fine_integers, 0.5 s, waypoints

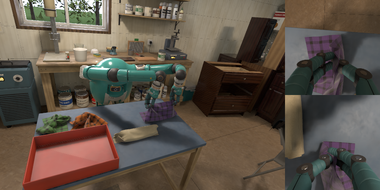R 519 116 125, -11 -18 -98, -99 -3 12, 0, tips 0 -3 145, 12 -1 145, -12 5 148. L 514 334 124, -13 7 -99, 99 3 -12, 0, tips 0 8 146, 12 -4 147, -12 -4 148. Base. Camera 1330 -352 689, -79 40 -46, 40 91 11
51854,11625,12483,21125,-20358,661,0,0,-260,14545,1152,-133,14466,-1151,517,14767,51441,33373,12428,-20972,-21450,552,0,0,836,14619,1151,-424,14706,-1152,-369,14752,0,0,0

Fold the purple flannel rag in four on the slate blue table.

54123,11655,10591,21044,-20229,509,0,0,1925,13215,1152,-1391,13712,-1152,-1365,13717,54559,33421,9849,-20826,-21304,849,0,0,-1513,13271,1152,1363,13767,-1151,1558,13720,-12,2,0
